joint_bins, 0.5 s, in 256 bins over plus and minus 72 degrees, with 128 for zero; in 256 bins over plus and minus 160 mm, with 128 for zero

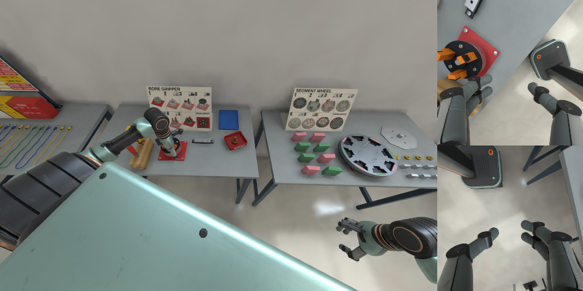R joints -22 61 130 54 -90 34, 317 -361 222, 0 1 -100, 100 0 0, 37, tips 0 -28 145, 12 26 147, -12 26 147. L joints -13 52 116 51 -95 79, 359 403 200, -1 1 -100, -52 -85 0, 60, tips 0 39 145, 12 -38 147, -12 -38 147. Torso joints 930. Base. Camera 116 31 830, 50 24 -83, 43 -90 0

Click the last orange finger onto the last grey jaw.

128 128 128 128 128 128 74 128 128 128 128 128 128 128 128 128 114 141 148 133 135 65 122 128 128 128 128 128 128 128 128 128 128 128 128 128
